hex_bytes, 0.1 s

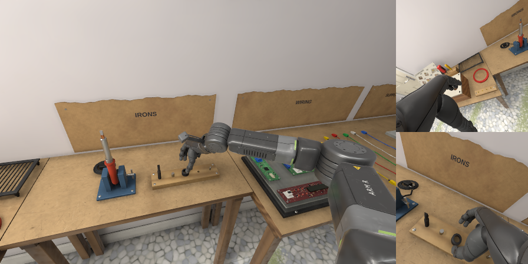R -24 483 519, -29 95 -9, -30 0 95, 53, tips 15 12 124, 24 81 126, 6 81 125, -10 40 66, -21 39 59. L -530 167 -40, 0 100 0, 51 0 -86, 96, tips 15 12 123, 21 -106 124, 4 -106 125, -13 -107 122, -28 -104 102. Base. Head -31 28. Camera 559, 3 54 84, 100 -5 0

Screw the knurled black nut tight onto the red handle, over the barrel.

7F380A80A800800800722800800800800800800800800800800800800800800800800800800800800800000800800800800800800800800800800800800800800800800800800800800
